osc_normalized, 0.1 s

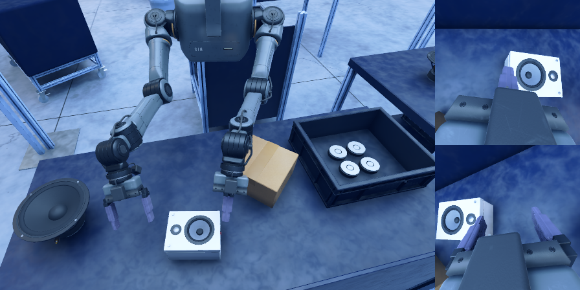R 835 -227 126, 63 23 -74, 15 -97 -17, 94. L 826 43 134, 69 -14 -71, -9 -99 10, 0. Base. Camera 1151 37 788, -68 -2 -73, -1 100 -2

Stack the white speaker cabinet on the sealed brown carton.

[0.003, 0.007, -0.026, 0.000, 0.000, 0.000, -1.00, -0.001, 0.027, -0.009, 0.000, 0.000, 0.000, 1.00, 0.000, 0.000, 0.000]
